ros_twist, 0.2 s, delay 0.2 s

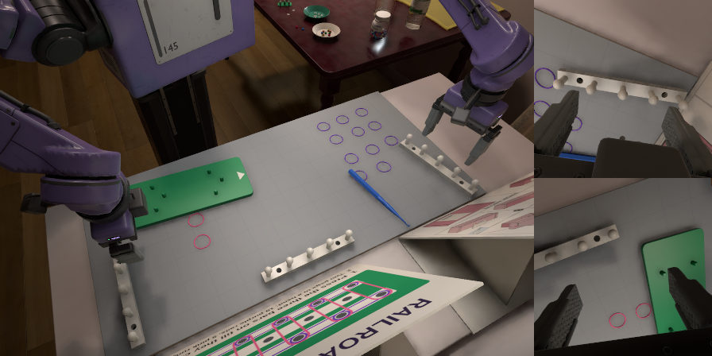R 388 -317 109, -24 5 -97, -90 37 24, 94. L 620 289 90, 0 0 -100, 100 -5 0, 94. Base. Camera 760 -313 612, -48 38 -79, 64 77 -1

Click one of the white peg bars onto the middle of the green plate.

right_twist: {linear: {x: 0.064, y: -0.089, z: -0.023}, angular: {x: -0.04, y: -0.31, z: 0.13}}
right_gripper: {position: 0.094}
left_twist: {linear: {x: 0.000, y: 0.000, z: 0.000}, angular: {x: 0.00, y: 0.00, z: 0.00}}
left_gripper: {position: 0.094}
cmd_vel: {linear: {x: 0.000, y: 0.000}, angular: {z: 0.00}}
